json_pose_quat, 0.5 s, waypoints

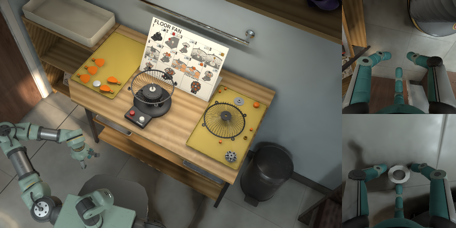R 120 -380 16, 0 0 -100, -57 82 0, 62, tips 0 -39 146, 33 19 147, -33 20 147. L 357 225 645, 0 0 -100, -89 -45 0, 41, tips 0 28 147, 25 -14 146, -24 -14 146. Base. Camera -234 -293 2167, 54 9 -84, 24 -97 5
{"right": {"position": [0.120, -0.380, 0.016], "rotation": [0.002, 0.298, -0.954, -0.001], "gripper": 0.062, "thumb": [0.000, -0.039, 0.146], "index": [0.033, 0.019, 0.147], "middle": [-0.033, 0.020, 0.147]}, "left": {"position": [0.357, 0.225, 0.645], "rotation": [0.000, 0.851, -0.525, 0.000], "gripper": 0.041, "thumb": [0.000, 0.028, 0.147], "index": [0.025, -0.014, 0.146], "middle": [-0.024, -0.014, 0.146]}, "base": [0.000, 0.000, 0.000]}

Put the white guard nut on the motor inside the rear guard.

{"right": {"position": [0.120, -0.380, 0.014], "rotation": [0.001, 0.298, -0.954, -0.001], "thumb": [0.000, -0.038, 0.146], "index": [0.033, 0.020, 0.147], "middle": [-0.034, 0.020, 0.147]}, "left": {"position": [0.357, 0.224, 0.645], "gripper": 0.040}}
